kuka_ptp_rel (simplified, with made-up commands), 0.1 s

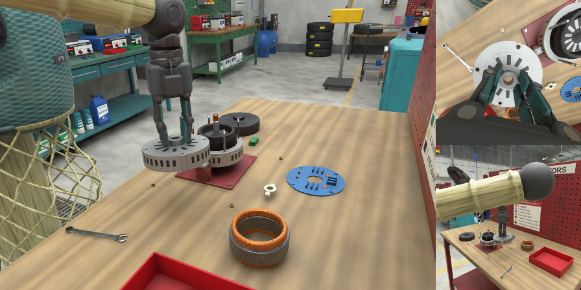R joints 125 64 49 115 -81 -76 -69, 648 -375 178, 0 -1 -100, 91 41 0, 34. Torso joints 700. Camera 802 -955 424, -10 90 -42, 100 9 -4

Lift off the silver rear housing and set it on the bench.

PTP_REL {A1 -1.46, A2 0.93, A3 -0.87, A4 0.04, A5 -1.81, A6 1.50, A7 -0.42}
GRIP(18.4)
SET_torso({t1 1.6})
